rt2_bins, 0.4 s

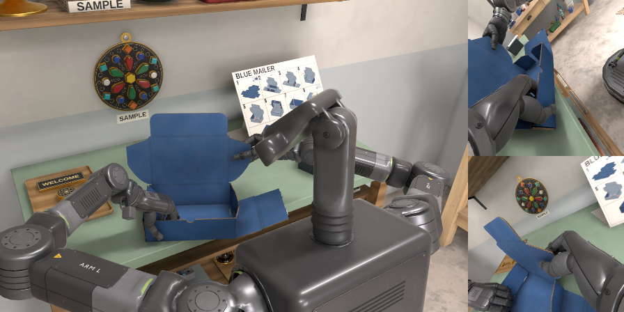R 580 -146 961, 22 90 -37, 97 -23 1, 0, tips 16 39 124, 21 52 126, 4 51 125, -12 48 121, -28 49 109. L 518 109 829, 3 -8 -100, 9 99 -8, 10, tips 24 -35 123, 20 -60 124, 4 -60 124, -12 -59 122, -28 -58 109. Base. Camera -299 414 1569, 73 -46 -51, -52 -86 4

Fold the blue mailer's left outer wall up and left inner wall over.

0 147 132 129 128 129 157 255 128 128 128 128 128 128 128 128 128 128 128 128 128 128 128 120 122 131 127 124 158 255 128 128 128 128 128 128 128 128 128 128 128 128 128 128 128 128 128 128
